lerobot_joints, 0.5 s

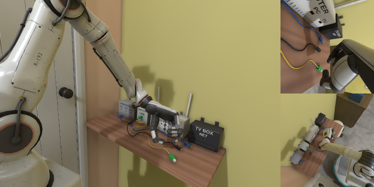R joints 14 18 120 126 -63 -86, 474 -306 873, -46 -39 -80, 61 -79 4, 14, tips 25 41 155, 25 92 157, 9 62 106, -14 57 94, -30 55 84. Torso joints 453. Base. Camera -111 -432 1228, 88 41 -23, 44 -90 5
{"j1.pos": 14.2, "j2.pos": 17.7, "j3.pos": 120.1, "j4.pos": 126.4, "j5.pos": -63.4, "j6.pos": -86.1, "grip.pos": 11, "thumb_x.pos": 24.6, "thumb_y.pos": 41.0, "thumb_z.pos": 155.2, "index_x.pos": 24.6, "index_y.pos": 92.1, "index_z.pos": 157.0, "middle_x.pos": 9.2, "middle_y.pos": 61.5, "middle_z.pos": 105.8, "ring_x.pos": -13.9, "ring_y.pos": 56.8, "ring_z.pos": 94.0, "little_x.pos": -30.2, "little_y.pos": 55.4, "little_z.pos": 84.4, "t1.pos": 453.2, "forward.pos": 0.0, "left.pos": 0.0, "turn_left.pos": 0.0}

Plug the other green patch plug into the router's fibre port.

{"j1.pos": 16.8, "j2.pos": 18.1, "j3.pos": 121.7, "j4.pos": 121.2, "j5.pos": -61.1, "j6.pos": -91.3, "grip.pos": 11, "thumb_x.pos": 24.7, "thumb_y.pos": 40.9, "thumb_z.pos": 155.1, "index_x.pos": 24.6, "index_y.pos": 92.1, "index_z.pos": 157.0, "middle_x.pos": 9.2, "middle_y.pos": 61.5, "middle_z.pos": 105.9, "ring_x.pos": -14.0, "ring_y.pos": 56.7, "ring_z.pos": 94.1, "little_x.pos": -30.0, "little_y.pos": 55.7, "little_z.pos": 83.6, "t1.pos": 453.2, "forward.pos": 0.1, "left.pos": 0.0, "turn_left.pos": 0.0}
